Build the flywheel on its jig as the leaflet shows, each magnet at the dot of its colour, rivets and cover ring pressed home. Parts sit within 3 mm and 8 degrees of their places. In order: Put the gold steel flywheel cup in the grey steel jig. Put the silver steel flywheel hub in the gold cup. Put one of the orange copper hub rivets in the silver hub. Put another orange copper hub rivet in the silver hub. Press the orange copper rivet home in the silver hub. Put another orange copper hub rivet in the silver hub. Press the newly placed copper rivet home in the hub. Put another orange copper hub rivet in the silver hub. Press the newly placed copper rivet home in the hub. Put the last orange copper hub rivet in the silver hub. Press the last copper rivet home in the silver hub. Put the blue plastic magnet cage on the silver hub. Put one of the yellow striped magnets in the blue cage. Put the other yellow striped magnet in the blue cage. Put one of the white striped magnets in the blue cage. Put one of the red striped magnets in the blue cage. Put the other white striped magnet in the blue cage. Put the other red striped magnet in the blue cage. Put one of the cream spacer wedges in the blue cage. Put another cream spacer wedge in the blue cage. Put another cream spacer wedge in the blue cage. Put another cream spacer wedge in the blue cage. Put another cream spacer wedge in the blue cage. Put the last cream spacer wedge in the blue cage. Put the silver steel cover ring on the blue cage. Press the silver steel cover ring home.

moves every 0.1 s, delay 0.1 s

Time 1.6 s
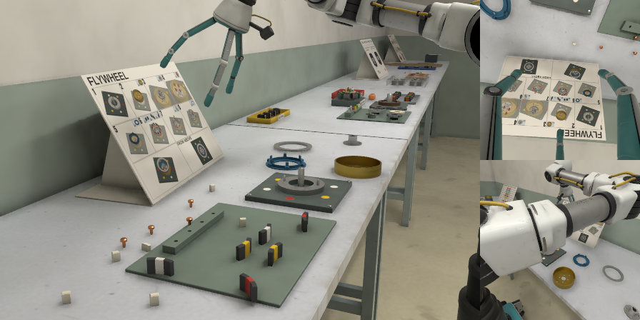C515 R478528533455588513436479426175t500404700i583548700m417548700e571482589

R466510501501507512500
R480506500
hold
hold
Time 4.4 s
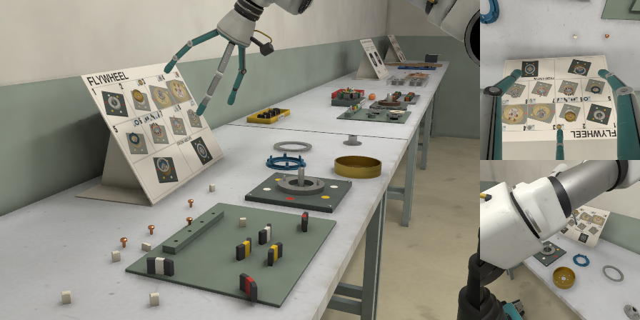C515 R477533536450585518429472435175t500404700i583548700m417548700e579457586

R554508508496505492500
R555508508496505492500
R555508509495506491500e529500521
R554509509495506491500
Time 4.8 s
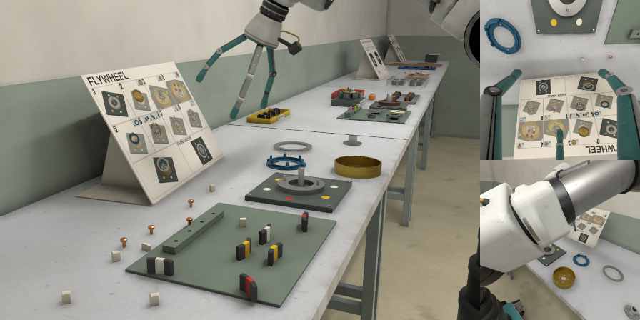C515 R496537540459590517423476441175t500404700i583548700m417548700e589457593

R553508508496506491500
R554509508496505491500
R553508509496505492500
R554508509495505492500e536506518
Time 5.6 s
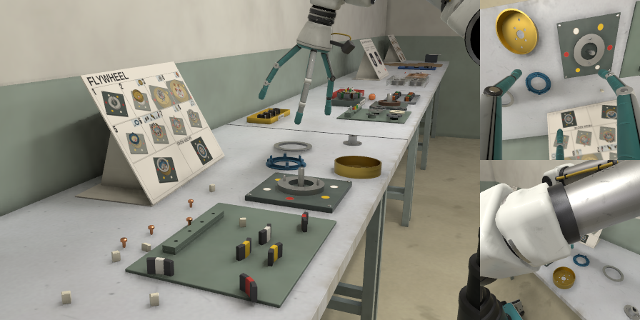C515 R535544547479597510412486454175t500404700i583548700m417548700e610459605

R513501501
R507501499499501498500
R506501499
R507500500e508499501
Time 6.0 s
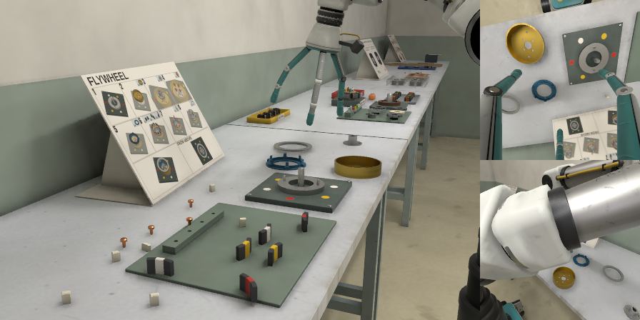C515 R541545548482598509411488456175t500404700i583548700m417548700e615461607

R507500500500501499500
R507500500e508495499
R508504488499496496500e502473486
R510509478498493494500e500436460
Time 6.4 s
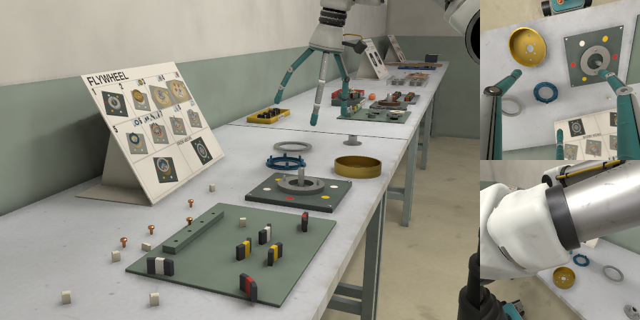C515 R543546548483598508411488457175t500404700i583548700m417548700e617459607

R511508481498494494500e505404431
R508500501500502499500e522393408
R504491519501508503500e532415414
R503489521501508504500e527452444
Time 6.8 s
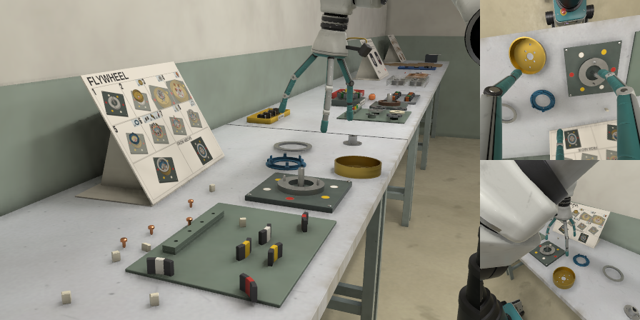C515 R546548544488599506412493453175t500404700i583548700m417548700e618433588

R503493513500505502500
R504498506e506496495
R504500502500501499500
R504499500500500499500
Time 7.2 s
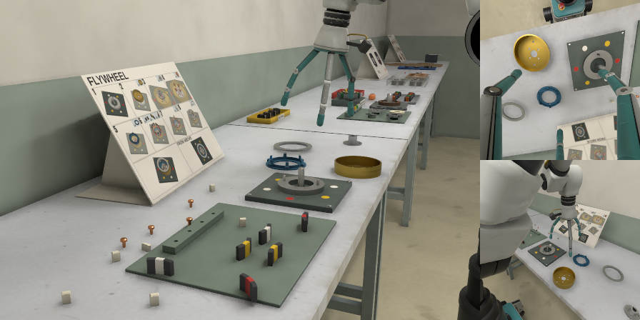C515 R547546549486599507410490458175t500404700i583548700m417548700e625420574

hold
hold
hold
hold
R500499499 B499501500
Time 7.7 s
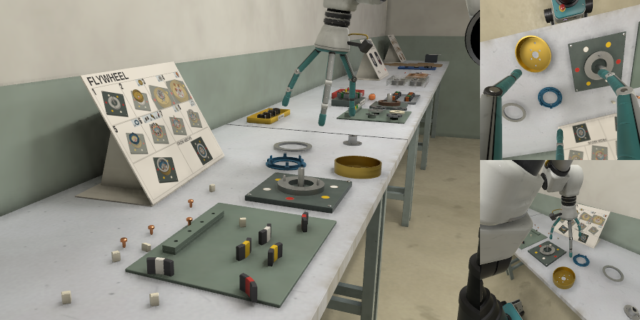C515 R548546549487599507410491458175t500404700i583548700m417548700e625420574

R500499501 B499502500
R500499503e502506509 B498504500
R500499505 B497505500
R499499506e504511517 B496506500
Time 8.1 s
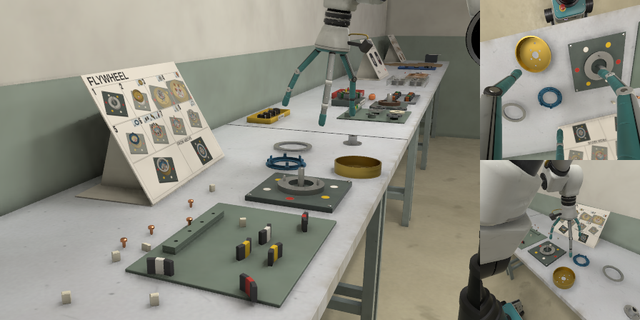C515 R548546549487599507410491458175t500404700i583548700m417548700e626420574

R500498508e505512519 B496507500
R499499510e506515522 B496509500
R499499512e507515521 B495510500
R499499513e507517522 B494511500
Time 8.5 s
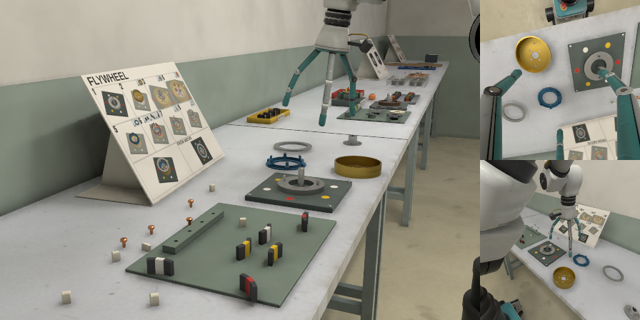C515 R548546549487599507410491458175t500404700i583548700m417548700e627424575

R499498514e508517522 B493511500
R499499515e508519523 B493512500
R499499516e509519522 B493513500
R499499518e509520522 B492514500
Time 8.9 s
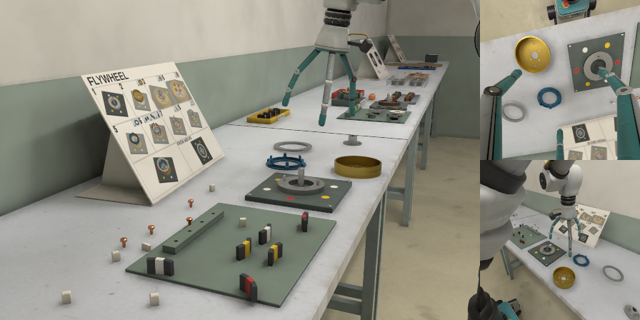C515 R548546548487599507410491458175t500404700i583548700m417548700e630429577

R498499518e510520521 B492514500
R499499519e510521520 B492515500
R499499519e510521519 B491515500
R498499520 B491515500
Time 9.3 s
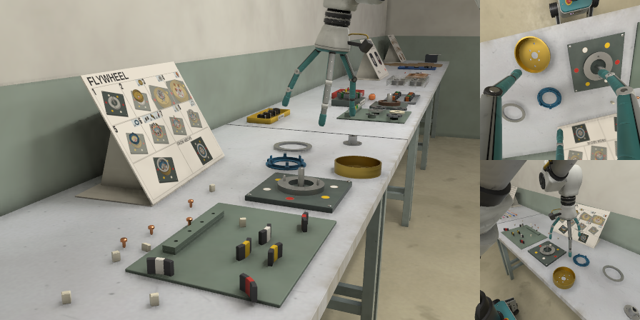C515 R548546548487599507410491458175t500404700i583548700m417548700e633435577

R499498519e510520517 B491515500
R499499521 B492516500
R498499520e509520516 B491516500
R498498520 B491515500
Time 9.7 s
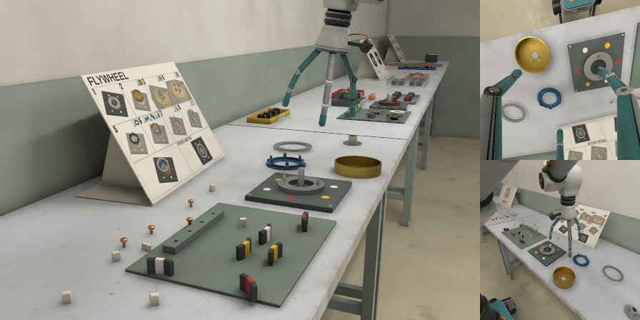C515 R548547548487599506410491458175t500404700i583548700m417548700e637441575

R498498519e508518514 B491515500
R499499519 B492514500
R498500518 B493514500
R499499517e507514509 B493513500
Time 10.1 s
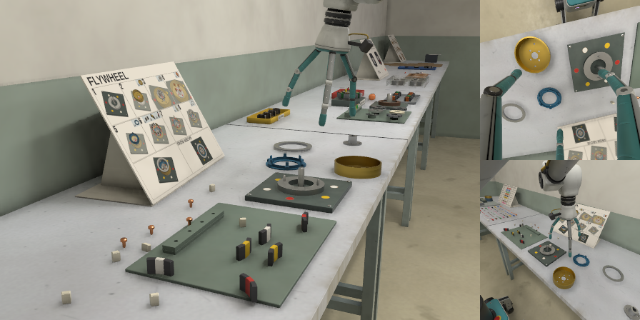C515 R548546548487599507410491458175t500404700i583548700m417548700e640446572

R499499516 B493513500
R499498515 B493512500
R499499514 B494511500
R499499513e505511507 B494509500
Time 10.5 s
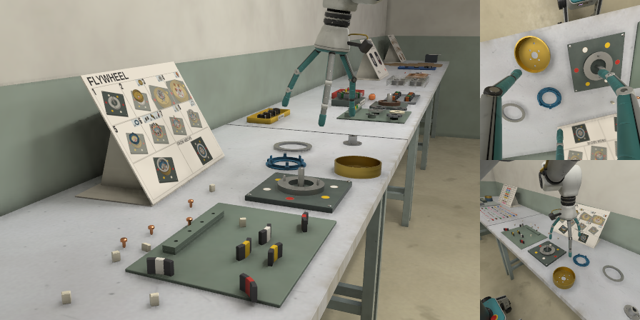C515 R548546548487599507410491458175t500404700i583548700m417548700e642449568

R499499511 B495508500
R500498510 B496507500
R500499508 B497507500
R500499506 B497506500
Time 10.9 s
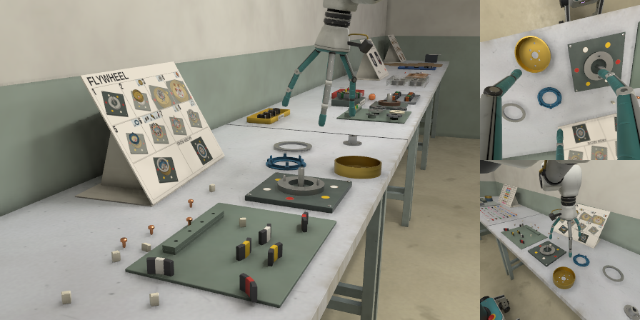C515 R548546549487599507410491458175t500404700i583548700m417548700e644452566

R500499504 B498504500
R500498502 B498502500
hold
hold
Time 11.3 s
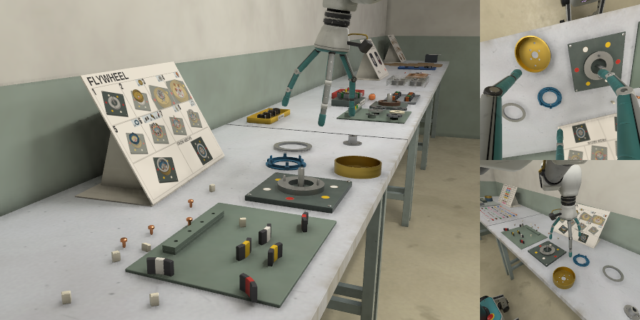C515 R548546549487599507410491458175t500404700i583548700m417548700e645453564

hold
hold
hold
R509504500499501499500t500504500i497498500m503498500e506513507
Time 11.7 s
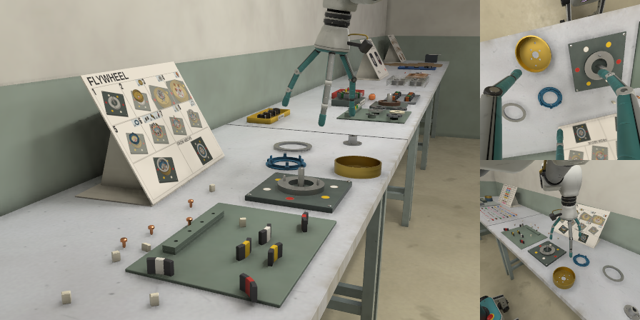C515 R548547549487599507410491458175t500404700i583548700m417548700e645453564

R516510502499502498500t500509500i492495500m508495500e513525513
R523516504498502497500t500512500i490494500m510494500e518536517
R525517505498503496500t500505500i498499500m502499500e519539516
R525517505498503496500t500508501i489494502m511494502e519540515
